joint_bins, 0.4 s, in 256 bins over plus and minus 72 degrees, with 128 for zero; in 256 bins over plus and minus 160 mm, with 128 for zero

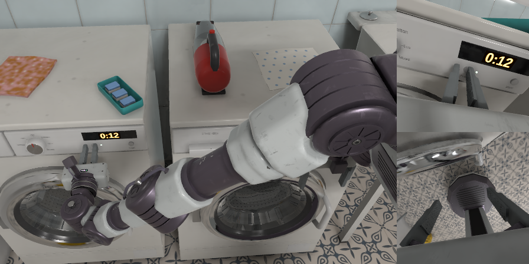R joints 1 -2 -42 110 -1 -113 43, 316 18 713, 0 0 -100, 0 -100 0, 104. L joints 8 43 -21 18 36 59 77, 457 659 760, 100 5 0, 5 -100 0, 16. Torso joints 705. Camera -221 401 1457, 71 -5 -70, -7 -100 0

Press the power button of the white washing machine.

128 128 128 128 128 128 128 255 115 129 130 136 143 125 140 137 128
